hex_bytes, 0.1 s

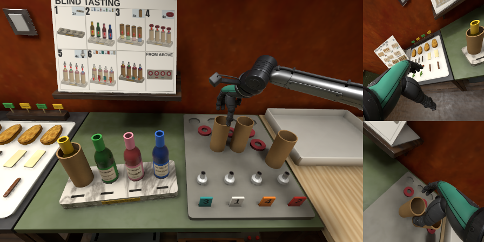R 160 358 497, -2 100 0, -11 0 99, 74, tips 15 2 124, 24 91 126, 6 92 125, -10 40 66, -21 39 60. L -486 296 137, 0 100 0, 37 0 -93, 96, tips 15 12 123, 21 -106 124, 4 -106 125, -13 -107 122, -28 -104 102. Base. Head -22 33. Camera 538, 2 62 78, 100 -4 0

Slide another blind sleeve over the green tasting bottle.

7FE7FB83C8008008003AD800800800800800800800800800800800800800800800800800800800800800000800800800800800800800800800800800800800800800800800800800800
